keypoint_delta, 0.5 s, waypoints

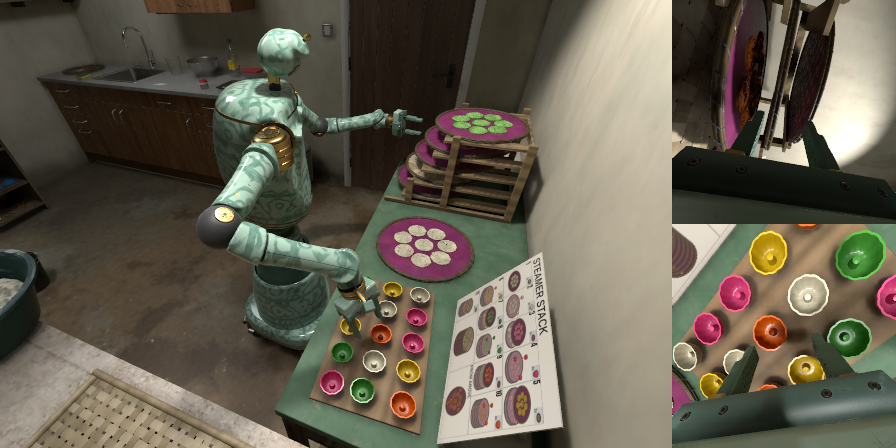R 59 748 506, 30 94 -14, -75 14 -65, 70. L 356 572 1408, 84 -1 -55, -1 -100 0, 50. Base. Camera 837, -2 62 78, 100 4 0

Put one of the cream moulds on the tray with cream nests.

R516523449489507453479482463 L500500501500501500500501499 B500500500
